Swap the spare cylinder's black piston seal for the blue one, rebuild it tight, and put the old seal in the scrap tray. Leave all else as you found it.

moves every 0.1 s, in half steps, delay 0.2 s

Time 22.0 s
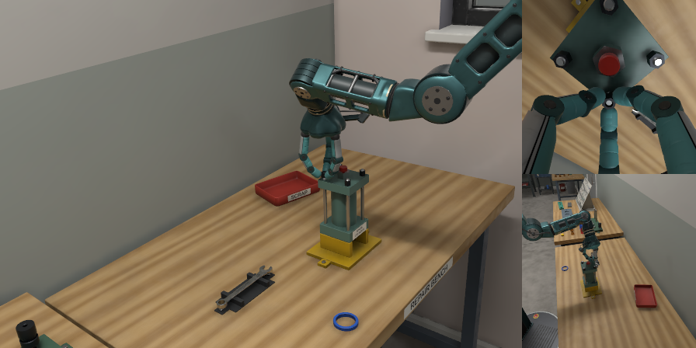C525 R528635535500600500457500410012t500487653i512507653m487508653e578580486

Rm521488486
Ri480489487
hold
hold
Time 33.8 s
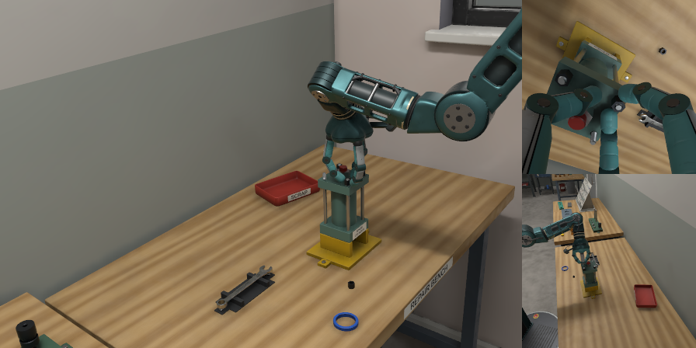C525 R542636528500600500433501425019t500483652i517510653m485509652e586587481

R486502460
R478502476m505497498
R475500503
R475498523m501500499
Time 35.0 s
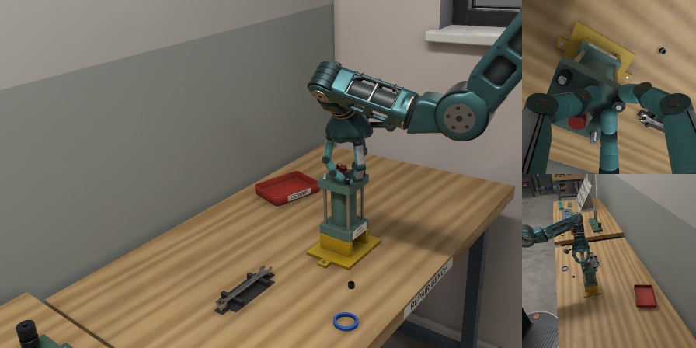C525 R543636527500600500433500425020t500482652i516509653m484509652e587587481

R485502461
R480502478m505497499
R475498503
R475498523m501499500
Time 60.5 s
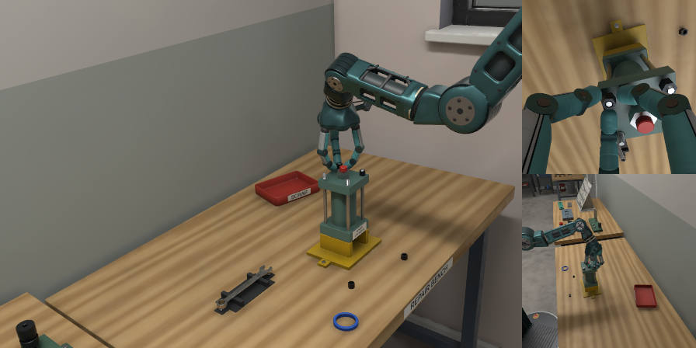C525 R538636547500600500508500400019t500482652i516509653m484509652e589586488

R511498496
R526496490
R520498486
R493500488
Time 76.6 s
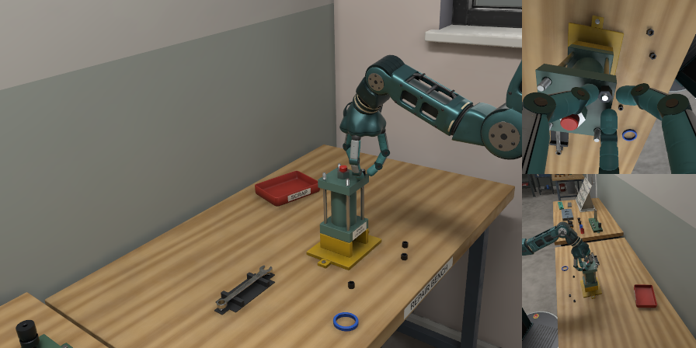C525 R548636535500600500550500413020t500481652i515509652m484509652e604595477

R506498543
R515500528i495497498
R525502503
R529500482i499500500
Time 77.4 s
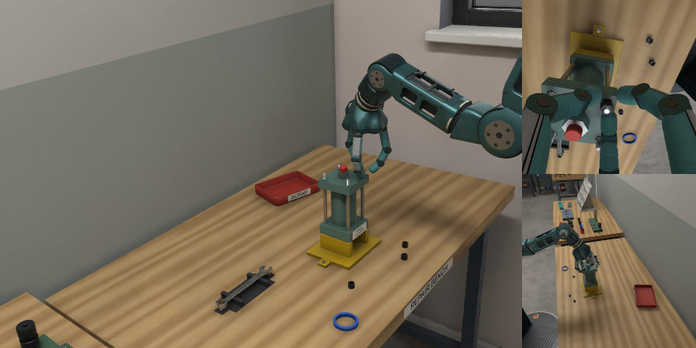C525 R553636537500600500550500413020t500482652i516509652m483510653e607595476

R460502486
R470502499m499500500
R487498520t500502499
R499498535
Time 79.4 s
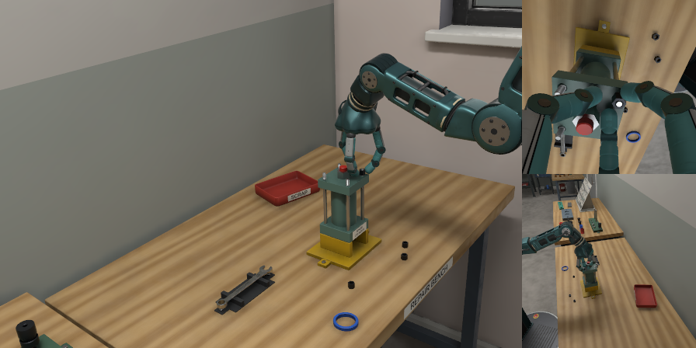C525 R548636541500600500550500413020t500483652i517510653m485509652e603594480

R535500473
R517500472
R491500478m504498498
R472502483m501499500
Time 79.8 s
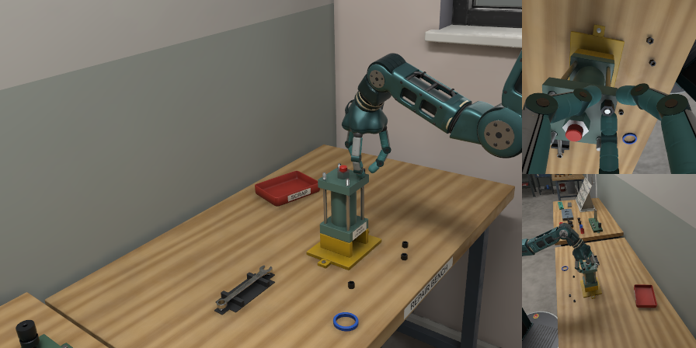C525 R553636537500600500550500413020t500482652i515509653m483510653e607595476

R462504485
R470502499t500504499
R485498521t500503499
R499498537t500501500
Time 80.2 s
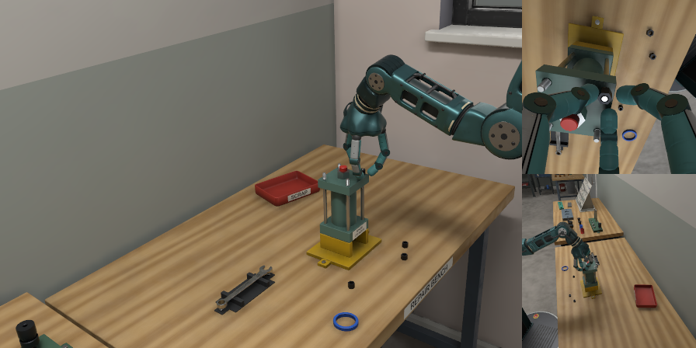C525 R549636535500600500550500413020t500480653i515509653m485509653e605595476

R506500543
R515502526t500499500i494497497
R525502503i497498498
R530500484i499500499
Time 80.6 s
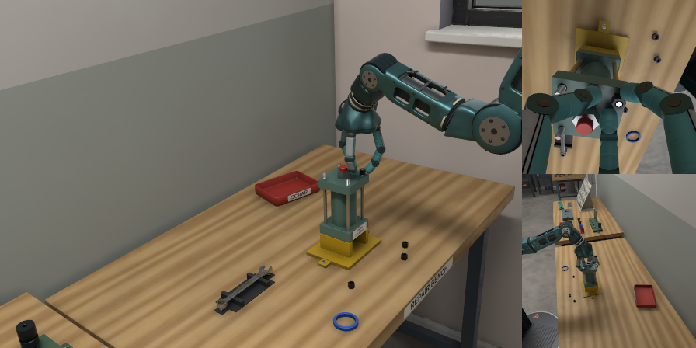C525 R548636540500600500550500413021t500483652i518510654m485509653e602593480

R534500472m502499498
R519500471i501500501m505497498
R491500478
R472502483m501499500
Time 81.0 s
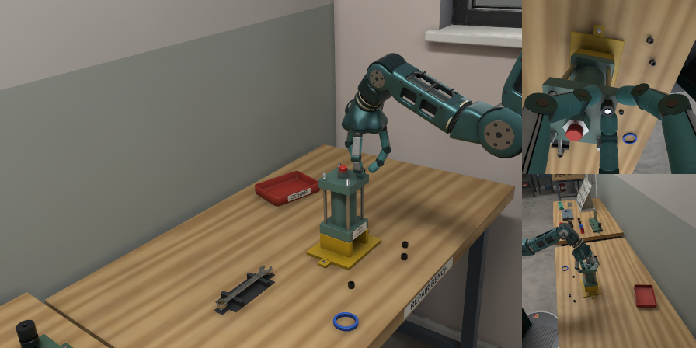C525 R553636537500600500550500413020t500482652i515509652m483510653e607595476

R463504487
R481502501t500505499
R505498517
R512498519t500501500m499500500
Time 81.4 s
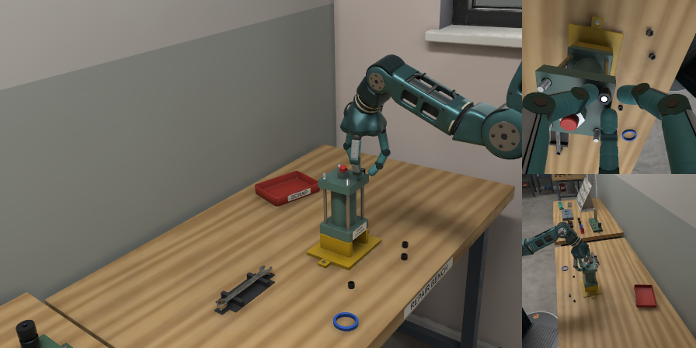C525 R548636535500600500550500413020t500481653i516509653m485509652e605595477

R509500512t500499500
hold
hold
hold
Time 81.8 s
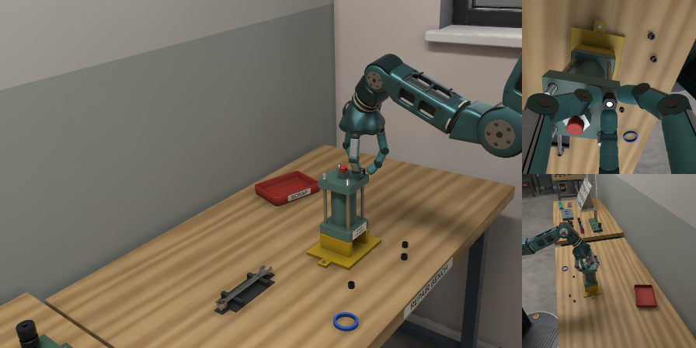C525 R550636537500600500550500413019t500483652i516509653m485509652e605595478

hold
R501498497
R501500497
R500500500
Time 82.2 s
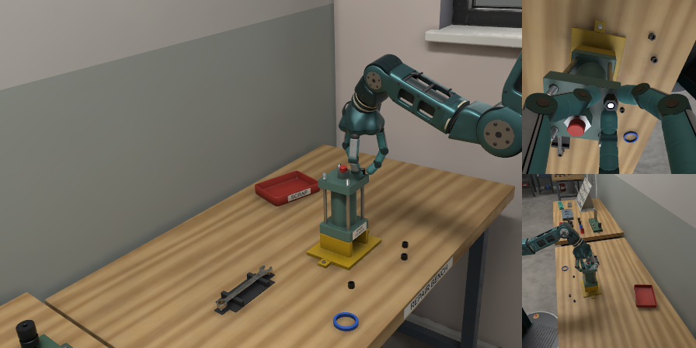C525 R550636537500600500550500413020t500482652i516509653m484509652e605595478

R498500501
hold
hold
R517498500
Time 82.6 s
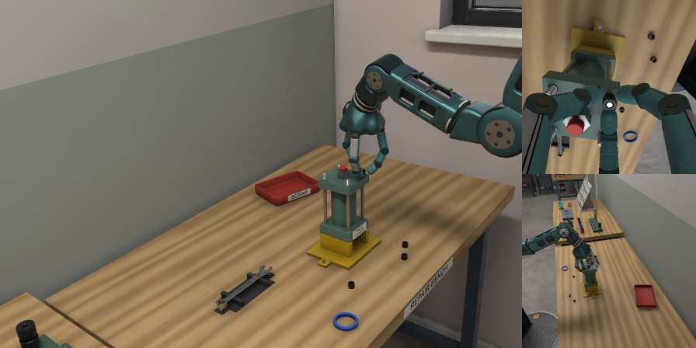C525 R550636537500600500550500413020t500482652i516509653m484509652e605595478

R532498498
R515500490
R488500481
R470500479
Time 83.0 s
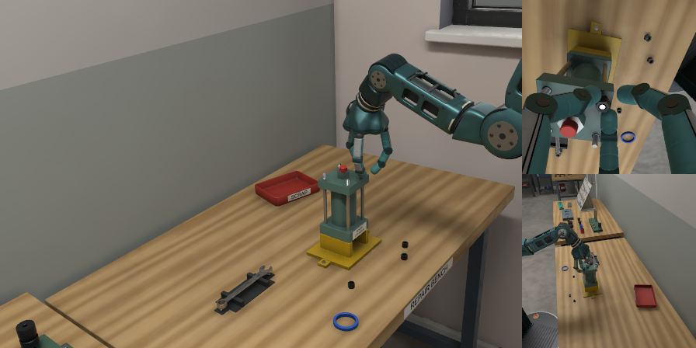C525 R553636537500600500550500413020t500481652i516509653m484509652e607595476

R463500482t500503499
R473502502t500505498
R486500525t500503499
R499498537t500501500
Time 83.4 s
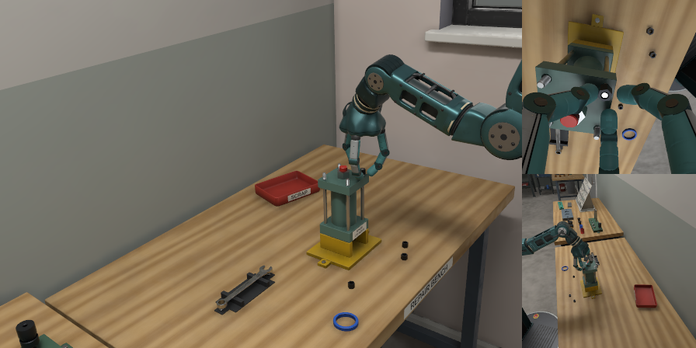C525 R549636534500600500550500413021t500480653i516509653m484509652e605595476

R505496541
R514500525t500499500i495497498
R524502501i496498498
R530500484i499499499
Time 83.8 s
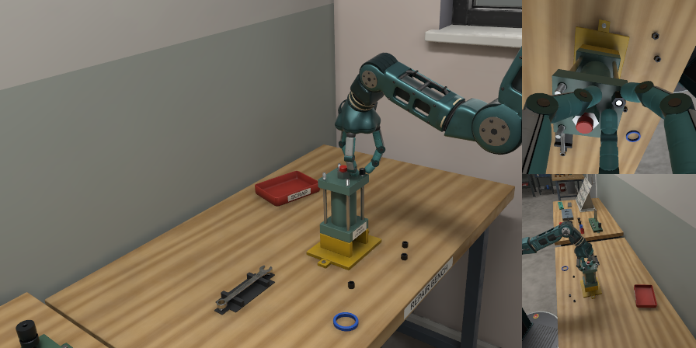C525 R548636540500600500550500413020t500482652i517510653m484509652e603594480

R533502474
R515500473m504498498
R489498477
R469502482m501500500
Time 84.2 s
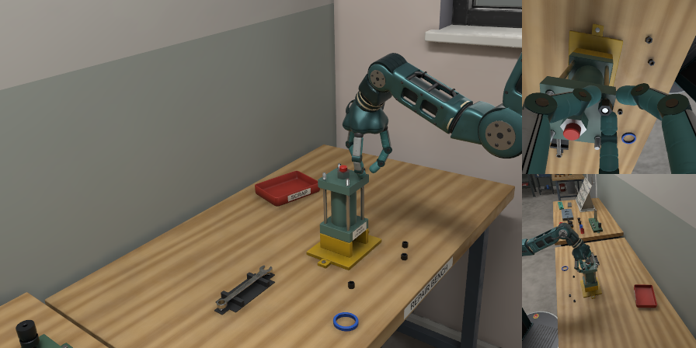C525 R553636537500600500550500413020t500481652i515509652m483510653e607596476

R460502486t500505499
R470502501t500506498
R485498521t500503499
R501498534
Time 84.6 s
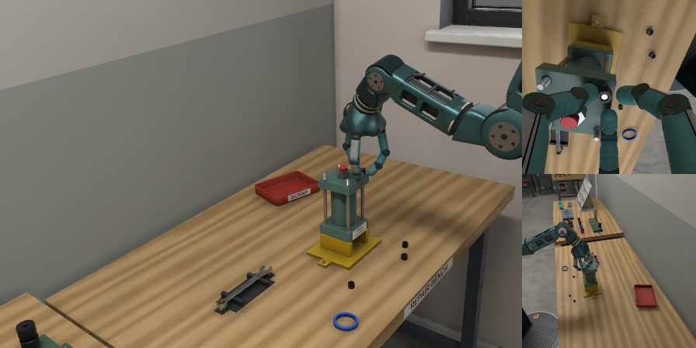C525 R549636534500600500550500413021t500480653i515509652m484509652e605595476

R506498543t500499501
R515500528i495497499
R525502503i496498499
R530500484i499499500
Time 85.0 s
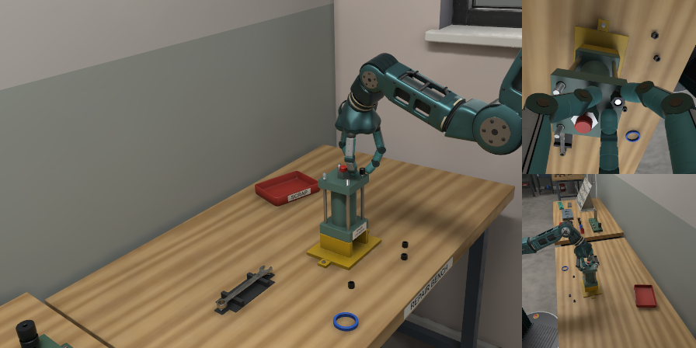C525 R548636539500600500550500413021t500483652i518511653m484509653e602593480

R532500472
R515500473m504497498
R489500478
R469502482t500502499
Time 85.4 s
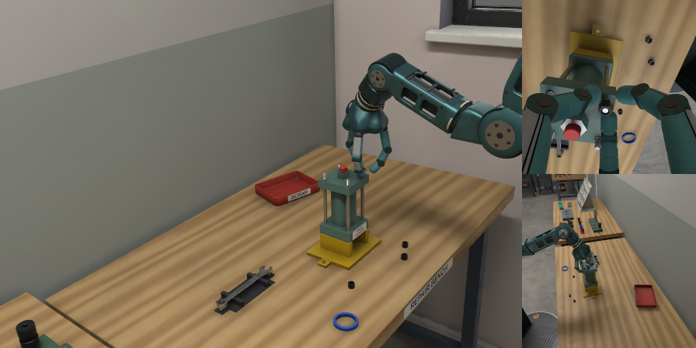C525 R553636537500600500550500413020t500481653i515509652m483510653e607596476

R462502485
R470502501t500505497
R485498521
R499498535t500501500m500500501
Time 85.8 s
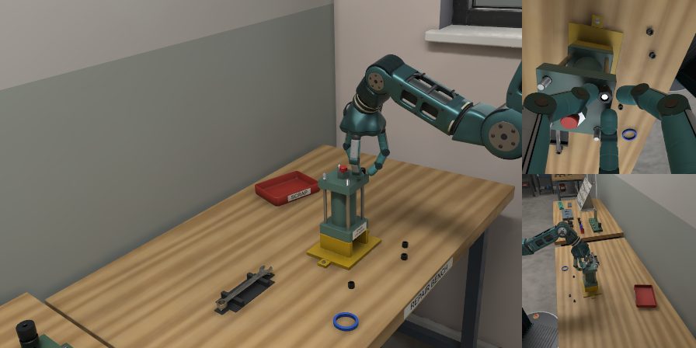C525 R549636534500600500550500413020t500480653i515509652m485509652e605595476

R506498543t500499501
R515500526i494497498
R524502501i496498498
R530500484i499500499
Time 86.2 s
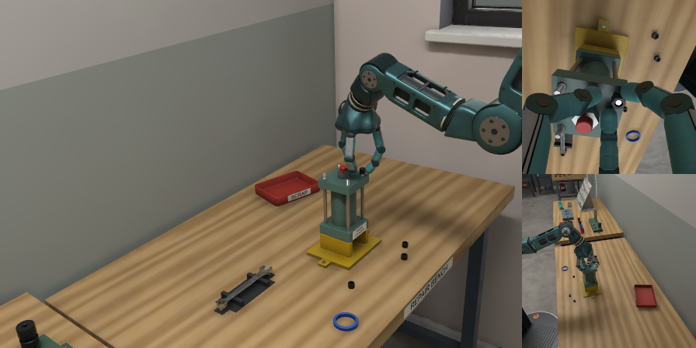C525 R548636540500600500550500413020t500482652i517510653m484509653e603594480

R533500474m502499499
R515500473m504498498
R489500477
R472502483
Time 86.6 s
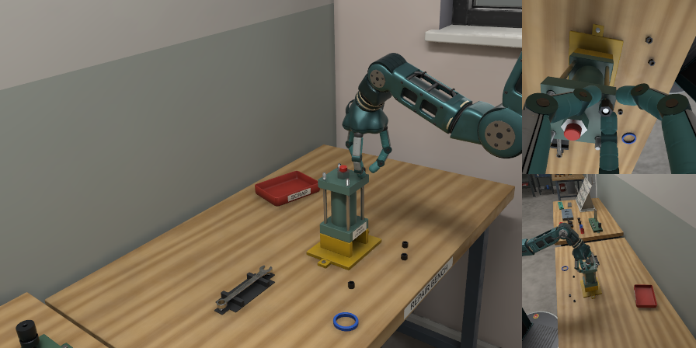C525 R553636538500600500550500413020t500482652i515509652m483510654e607595477

R463504487t500504499
R472502500t500505498
R487498520
R501498534
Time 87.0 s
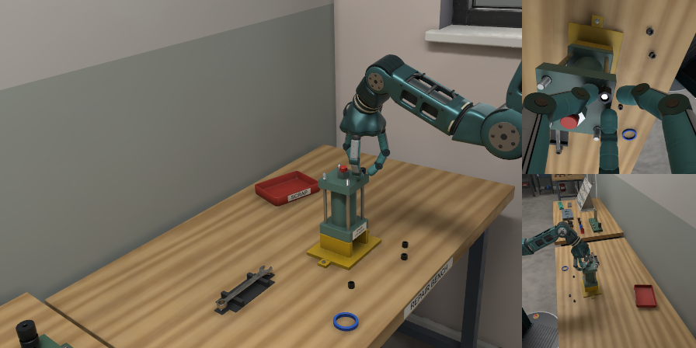C525 R548636534500600500550500413020t500481653i515509652m484509652e604595477

R506496543t500499500
R514498529i494497499
R525504503
R529502482i499499500
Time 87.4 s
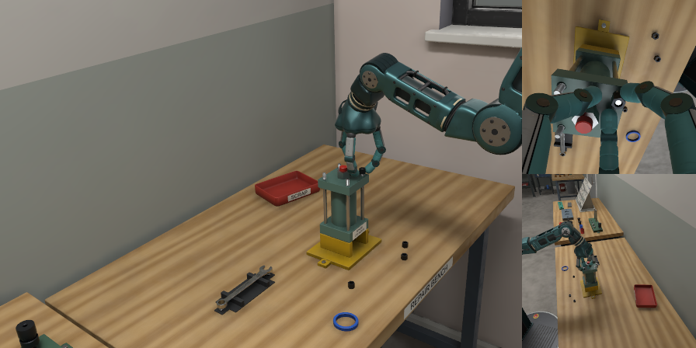C525 R548636539500600500550500413021t500482652i518510653m484509652e602593480

R532500472
R515498473i501500500
R489498478
R472502483
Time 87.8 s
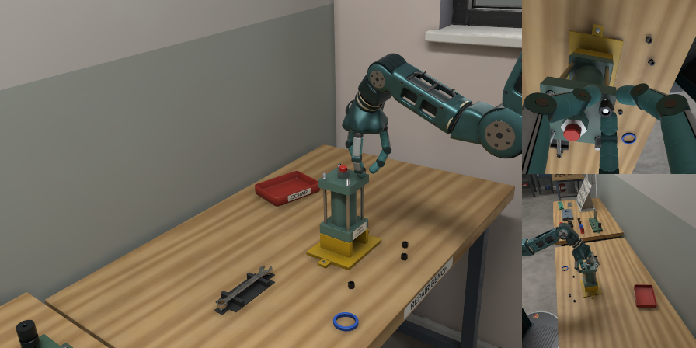C525 R553636537500600500550500413020t500481652i515509652m483510653e607595476

R462502485t500504499
R480500499t500506499
R503494518502504499500
R514494518500524500500t500501500
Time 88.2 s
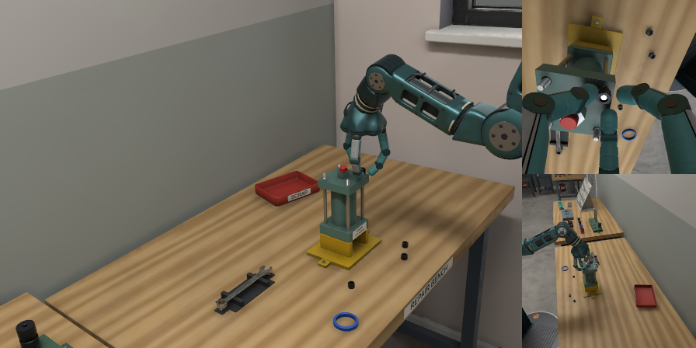C525 R549636535500600500550500413021t500480653i516509653m484509652e605595476

R509498512501546502500t500499500
R502502506500556500500
R496500501500554500500
R495500498502534499500
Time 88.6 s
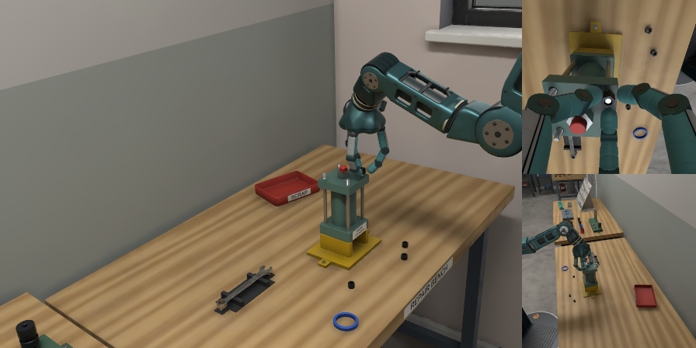C525 R550635537500600500534500406019t500483652i516509653m484509652e603594478

R499500496
hold
hold
hold
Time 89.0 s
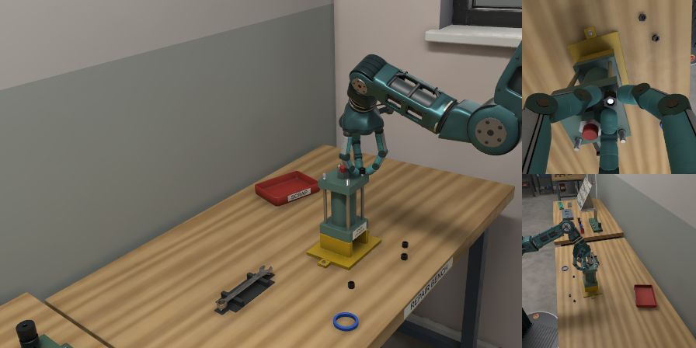C525 R549635537500600501508501400020t500482653i516509653m484509652e601593478

hold
R499500503
R499500503
hold
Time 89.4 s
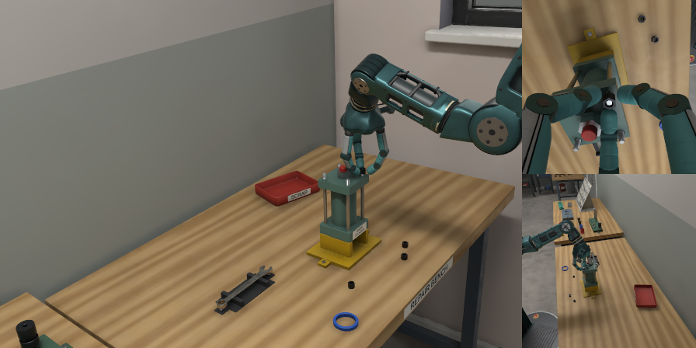C525 R550635537500600501508501400020t500482653i516509653m484509652e601593478

R503500501498500501500
hold
R500500500
Rt500505500i495497500m504497500
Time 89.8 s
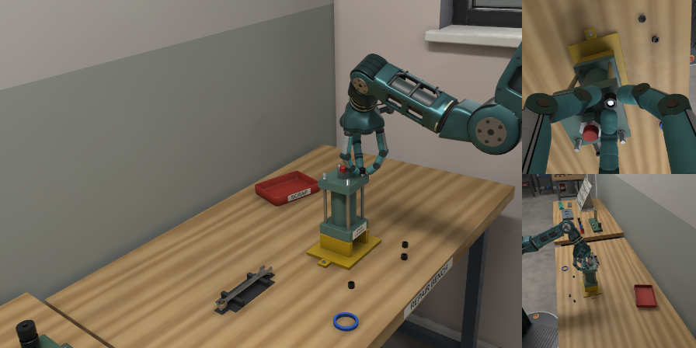C525 R550635538500600500508500400020t500482653i516509653m484509652e601593479

hold
Rt500505500i495497500m504497500
Rt500505500i499499499
Rt500501499i497498498m502499499
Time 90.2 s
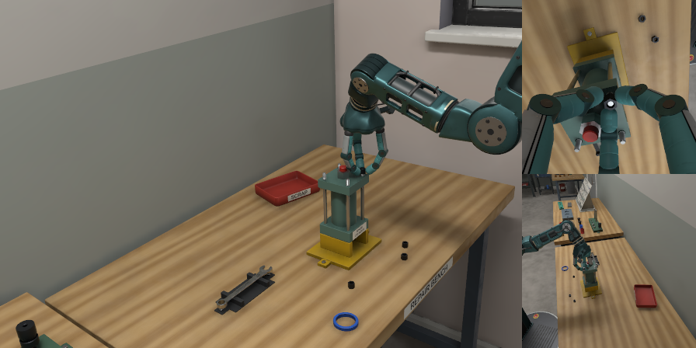C525 R550635538500600500508500400013t500486653i513508653m487507653e601593479

Rt500509495i486492492m513493492
Rt500516490i476486485m522487485
Ri477487485
hold
Rt500516491i475486483m523487484
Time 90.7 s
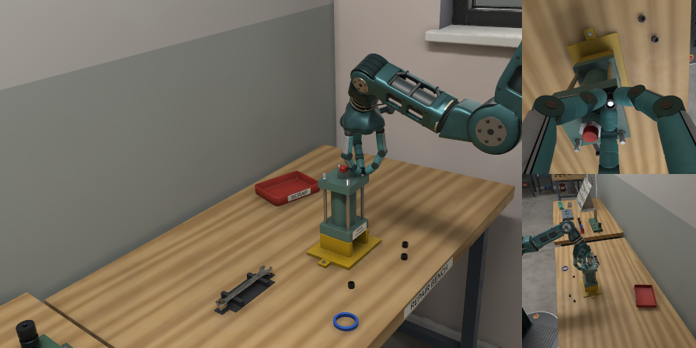C525 R550636538500600500508500400009t500489651i512507653m489507652e601593479

R499498498500492500500t500518489i473485480m526485481
R499496498500476500500t500520488i471483478m528484479
R499496498500464500500
R499494498500462500500
R500492496500462500500t500518489i470483477
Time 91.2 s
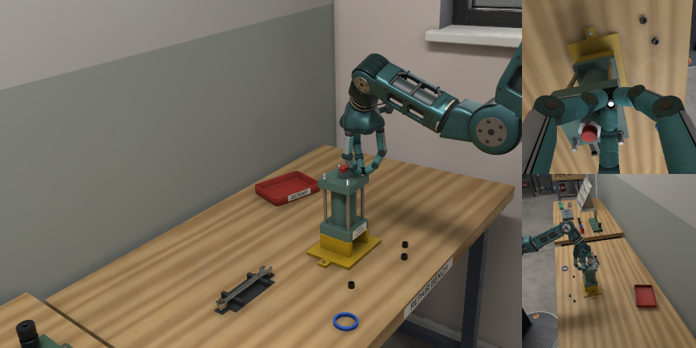C525 R550636538500600500516500401008t500490651i512507652m489506652e601594479

R503492492500460500500t500514491i470484478m529484478
R504482494500468500500
R505468496t500512493i470484478m529485479
R496460484t500503498i472486480m526487481
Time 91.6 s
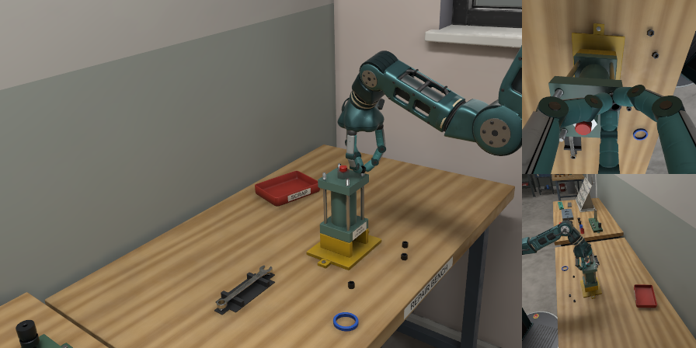C525 R549634538500600500546500411003t500497647i512507653m489506652e604594478

R482462460500502500500t500499501i477489485m522490485
R472482436500506500500t500499501i476489484m524490484
R465508417500506500500i473489483m525490484
R462530410500506500500i473489482m525491484
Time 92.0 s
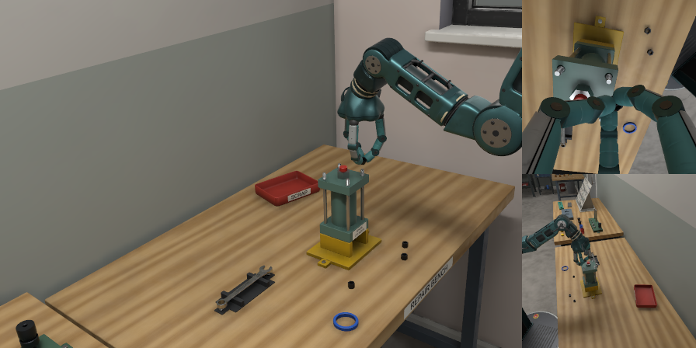C525 R547626532500600501548501412003t500497647i512507653m489506652e602594476

R465546411498506501500i473489482m525491484
R467556416498506501500i473490482m525491484
R467564423500506500500i472490482m526492484
R470572428500506500500t500500501i472490481m526492483
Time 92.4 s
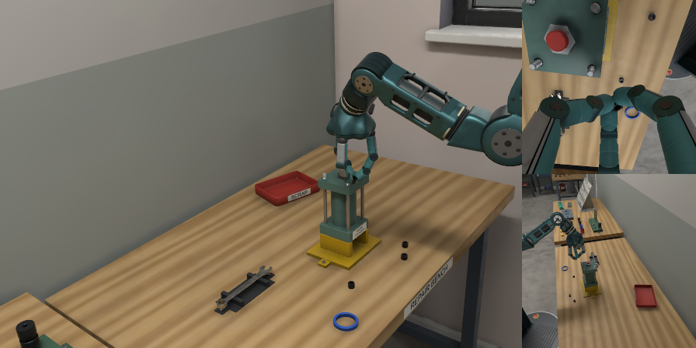C525 R540632515500600501545501410003t500497648i512507653m489506652e603596470

R472578434498506501500t500499501i471490481m526492483
R475584441498506501500t500501500i470489480m528491482
R478588449500506500500t500503498i468488477m530490479
R484594459500506500500t500505497i466487475m532489476
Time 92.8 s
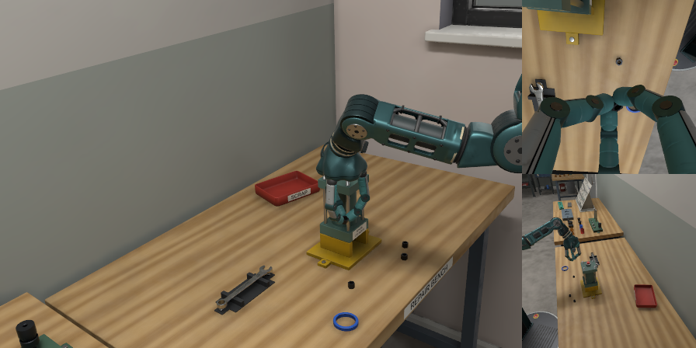C525 R532650498500600500540500408004t500496649i512507653m489506652e602596464

R488598468499508503500t500505497i466487475m533489476
R492594480499506503500i466488475m532489477
R496582489500504500500t500504498i466488475m532490477
R499560496500504500500t500503499i466488475m532490477
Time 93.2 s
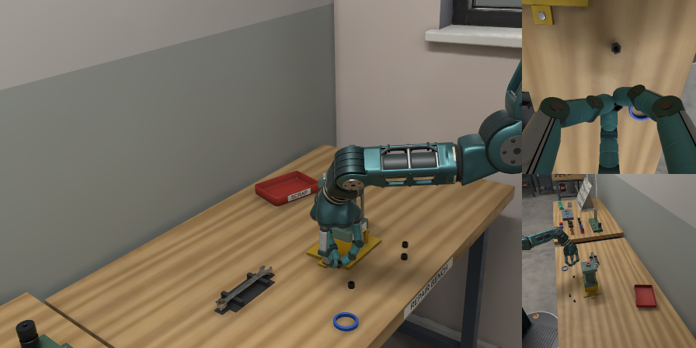C525 R529671489500600500535500406003t500497648i512507653m489506652e596594463

R499536498i466488475m532490477
R502520499t500502499i465488474m533490476
R502514499t500497502i471492481m527494483
R500510500i472493482m526495484
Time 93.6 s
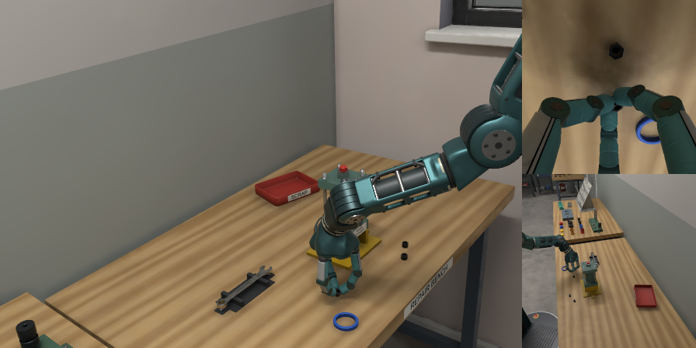C525 R528682488500600500533500406003t500497648i512507653m489506652e591592464

Ri472493482m526495484
R502502499t500499500i472493482m527494483
Ri471492482m527493483
Ri471492482m527494483
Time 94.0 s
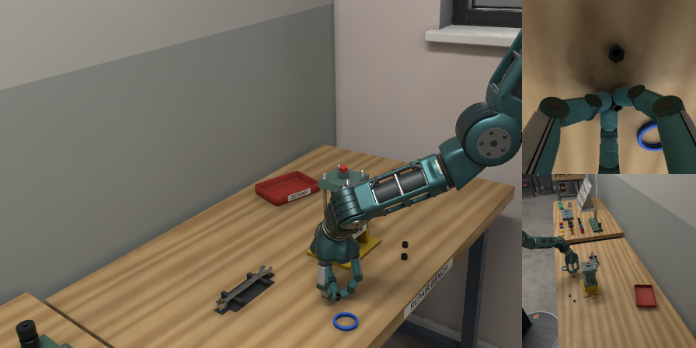C525 R528684488500600500533500406005t500494650i512507652m489506652e589591464

Ri485495492m514496493
Ri499500500m501500500
Rt500499500i501500500m499500500
Rt500498501i501501500m499501500
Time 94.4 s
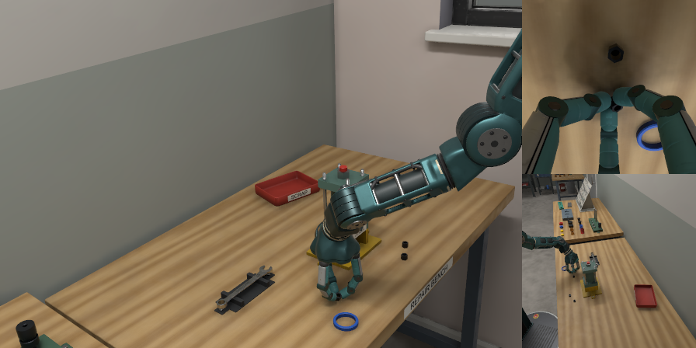C525 R528684488500600500533500406006t500493650i512507652m489506652e590592464

Rt500497500i501501499m499501499
Rt500497500i502501499m498501499
Rt500488501i507504500m492504500
Rt500485502i511506500m488507501
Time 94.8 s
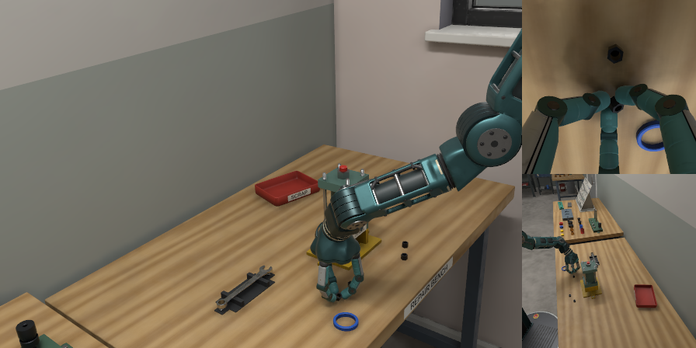C525 R528684488500600500533500406010t500492650i514508653m487508652e590592464

Rt500487502i508504500m491505501
Rt500492501i503502500m497502501
hold
hold
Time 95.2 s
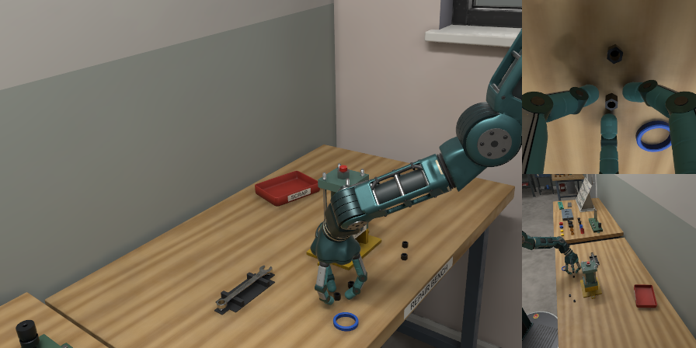C525 R528684488500600500533500406035t500476652i523514652m476514652e590592464

hold
hold
R498482501
R500462504
R504438516
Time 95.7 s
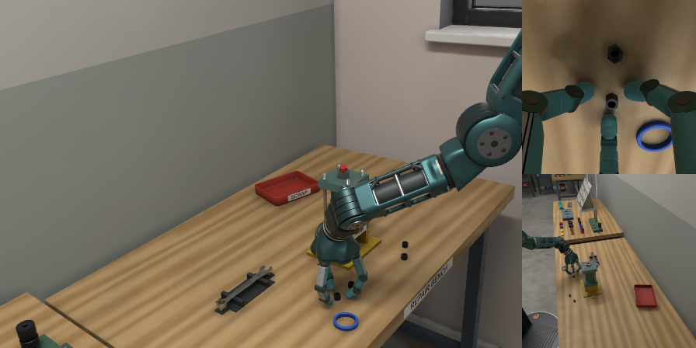C525 R528684488500600500533500406036t500474652i523513652m477513653e591592464

R507418529
R511406543
R512406553
R513408559
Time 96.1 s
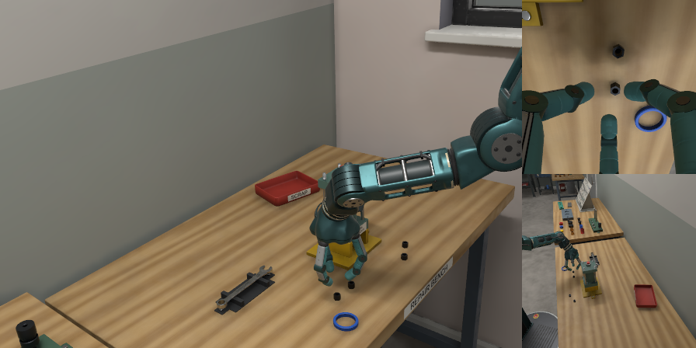C525 R529671491500600500533500406036t500474652i523513652m477513653e597594464

R512410564
R511412567
R512414568
R515418571
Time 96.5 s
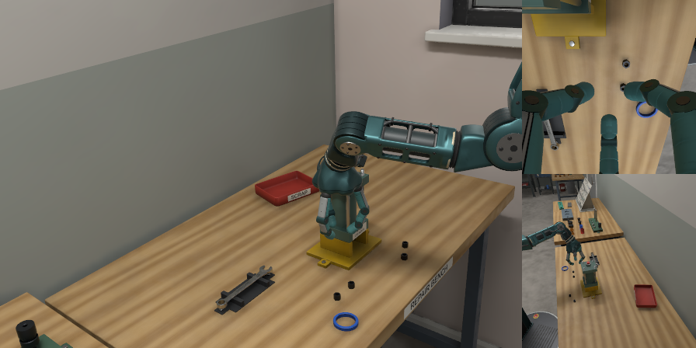C525 R532648506500600500533500406036t500474652i523513652m477513653e600595468

R517420575
R516426580
R515440582
R514484574
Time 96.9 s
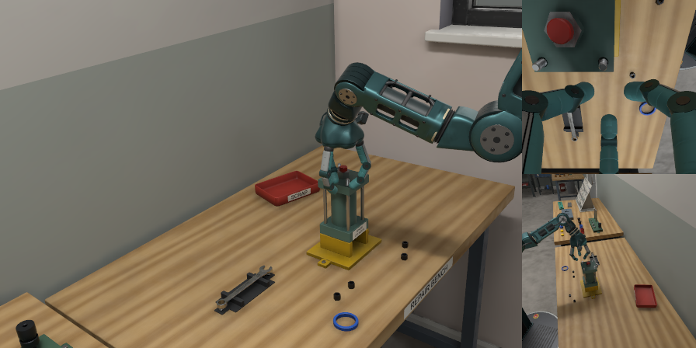C525 R536630522500600500533500406036t500474652i523513652m477513653e596592475

R513528559
R507546534
R502544510
R500536500
